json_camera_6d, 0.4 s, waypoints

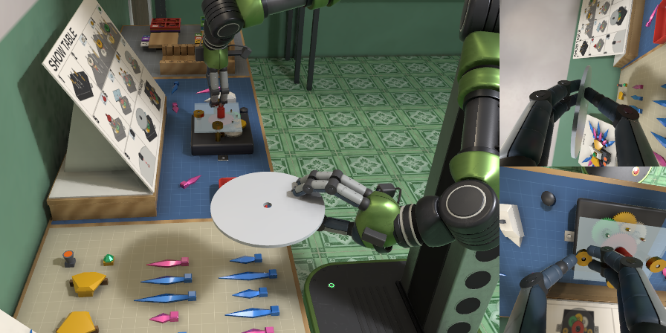R -83 -166 1227, -2 84 55, 30 53 -79, 14, tips 0 -17 144, 12 15 146, -12 14 146. L 80 38 751, -91 -36 20, -18 78 60, 0, tips 0 9 144, 12 -7 146, -12 -6 146. Base. Camera 625, 2 -83 -56
{"right": {"position": [-0.083, -0.166, 1.227], "rotation": [0.954, -0.144, 0.262, 0.298, 0.529, -0.795], "gripper": 0.014, "thumb": [0.000, -0.017, 0.144], "index": [0.012, 0.015, 0.146], "middle": [-0.012, 0.014, 0.146]}, "left": {"position": [0.080, 0.038, 0.751], "rotation": [0.375, -0.511, 0.774, -0.179, 0.779, 0.601], "gripper": 0.000, "thumb": [0.000, 0.009, 0.144], "index": [0.012, -0.007, 0.146], "middle": [-0.012, -0.006, 0.146]}, "base": [0.000, 0.000, 0.000]}

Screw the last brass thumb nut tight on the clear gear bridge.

{"right": {"position": [-0.082, -0.167, 1.227], "rotation": [0.785, 0.354, -0.509, -0.620, 0.426, -0.659], "gripper": 0.000, "thumb": [0.000, 0.004, 0.135], "index": [0.012, -0.001, 0.139], "middle": [-0.012, 0.000, 0.140]}, "left": {"position": [0.080, 0.038, 0.751], "rotation": [0.375, -0.509, 0.774, -0.181, 0.779, 0.600], "gripper": 0.000, "thumb": [0.000, -0.016, 0.130], "index": [0.012, 0.019, 0.130], "middle": [-0.012, 0.017, 0.133]}, "base": [0.000, 0.000, 0.000]}
